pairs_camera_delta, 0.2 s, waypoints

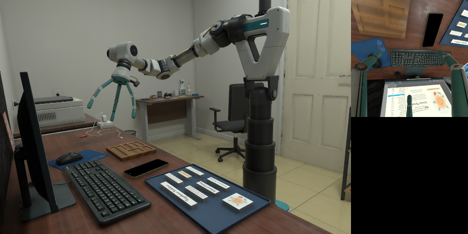R -258 -12 912, -16 95 -27, 26 -22 -94, 175, tips 0 -96 200, 83 48 200, -83 48 200. Base. Camera 355, -5 -98 -18

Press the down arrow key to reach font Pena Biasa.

position x=-51 y=+37 z=-66 rotation rx=-1.1 ry=-0.9 rz=+9.3 index index_x=+0 index_y=+0 index_z=+0 middle middle_x=+0 middle_y=+0 middle_z=+0 | base forward=+0 left=+1 turn_left=+0.0
